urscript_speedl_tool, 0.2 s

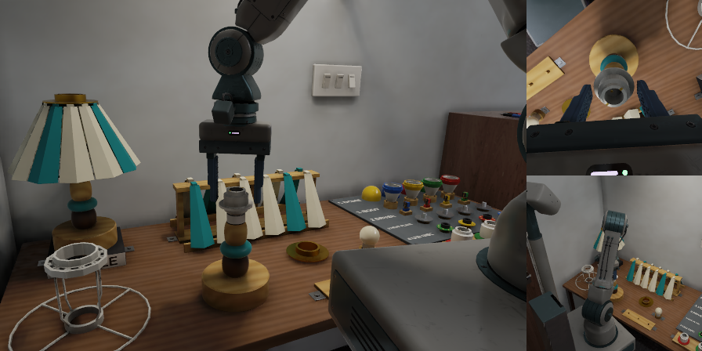R -41 191 578, 0 100 0, -100 0 5, 61. Base. Camera 1157, 1 26 96, 100 -2 0

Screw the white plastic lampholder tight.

speedl(in_tool([0.000, -0.002, 0.000, 0.00, 0.00, -0.74]), a=5)
rq_move(113)
set_base([0.000, 0.000, 0.00])
